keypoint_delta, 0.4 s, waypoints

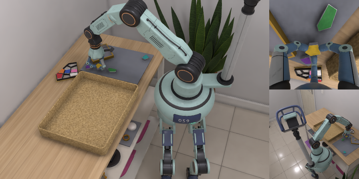R -261 1207 1407, 0 100 0, -38 0 -93, 31, tips 0 -26 132, 20 11 132, -18 11 133. Base. Camera 1241, -3 71 71, 100 4 0

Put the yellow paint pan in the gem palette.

R491464495463497498450492540t500510495i486492491m514492490 B500500500
